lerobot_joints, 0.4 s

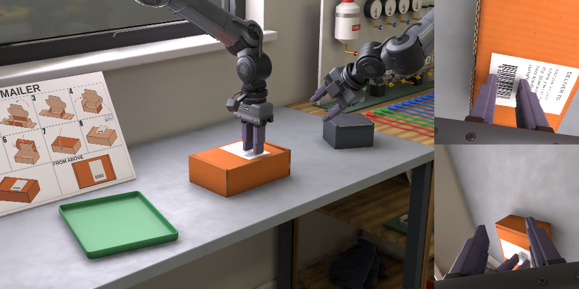R joints 5 56 -93 117 53 -34 -54, 262 -200 178, 69 18 -71, -68 -18 -71, 50. L joints 55 3 -115 77 -56 -29 88, 298 -15 90, 1 0 -100, 97 25 1, 28. Torso joints 763. Base. Camera -1128 787 659, 85 -42 -32, -44 -90 -1
{"right_j1.pos": 5.2, "right_j2.pos": 56.4, "right_j3.pos": -93.2, "right_j4.pos": 116.9, "right_j5.pos": 52.8, "right_j6.pos": -34.1, "right_j7.pos": -53.6, "right_grip.pos": 54, "left_j1.pos": 55.1, "left_j2.pos": 2.7, "left_j3.pos": -115.0, "left_j4.pos": 77.1, "left_j5.pos": -56.3, "left_j6.pos": -28.7, "left_j7.pos": 87.9, "left_grip.pos": 30, "t1.pos": 763.3, "forward.pos": 0.0, "left.pos": 0.0, "turn_left.pos": 0.0}

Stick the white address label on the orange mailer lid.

{"right_j1.pos": 5.1, "right_j2.pos": 56.3, "right_j3.pos": -93.2, "right_j4.pos": 116.7, "right_j5.pos": 52.8, "right_j6.pos": -34.0, "right_j7.pos": -53.5, "right_grip.pos": 53, "left_j1.pos": 58.9, "left_j2.pos": 10.2, "left_j3.pos": -114.0, "left_j4.pos": 94.2, "left_j5.pos": -62.3, "left_j6.pos": -35.6, "left_j7.pos": 101.5, "left_grip.pos": 64, "t1.pos": 764.3, "forward.pos": 0.0, "left.pos": 0.0, "turn_left.pos": 0.0}
